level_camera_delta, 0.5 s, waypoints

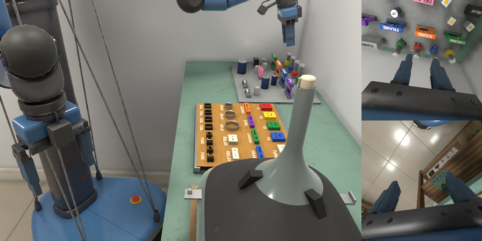R -221 360 438, 0 100 0, 66 0 75, 94. L 388 324 1117, 21 98 -2, 6 1 100, 39. Base. Camera 1221, -1 51 86, 100 2 0

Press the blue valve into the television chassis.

R500500500 L542537544500501485500 B500500500
